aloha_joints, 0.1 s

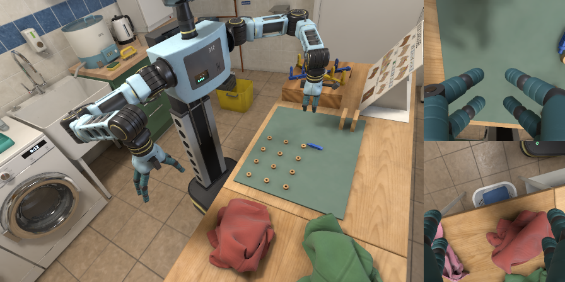R joints -52 84 69 114 -86 107 110, 361 -440 258, 0 0 -100, 0 100 0, 112, tips 19 -66 131, 19 66 131, -19 66 131, -19 -66 131. L joints 83 58 -90 108 -95 87 -21, 450 247 122, -3 2 -100, 34 -94 -3, 22, tips 19 19 131, 19 -19 131, -19 -19 131, -19 19 131. Torso joints 726. Base. Camera 840 -543 776, -62 40 -68, 68 71 -19
[1.445, 1.020, -1.578, 1.877, -1.657, 1.513, -0.362, 0.20, 0.019, 0.019, 0.131, 0.019, -0.019, 0.131, -0.019, -0.019, 0.131, -0.019, 0.019, 0.131, -0.902, 1.475, 1.208, 1.990, -1.502, 1.872, 1.915, 1.00, 0.019, -0.066, 0.131, 0.019, 0.066, 0.131, -0.019, 0.066, 0.131, -0.019, -0.066, 0.131, 0.726, 0.000, 0.000, 0.000]

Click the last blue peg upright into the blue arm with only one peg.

[1.425, 0.737, -1.592, 1.605, -1.685, 1.466, -0.469, 0.19, 0.019, 0.019, 0.131, 0.019, -0.019, 0.131, -0.019, -0.019, 0.130, -0.019, 0.019, 0.131, -0.901, 1.475, 1.209, 1.989, -1.500, 1.874, 1.914, 1.00, 0.019, -0.066, 0.131, 0.019, 0.066, 0.131, -0.019, 0.066, 0.131, -0.019, -0.066, 0.131, 0.726, 0.000, 0.000, 0.000]
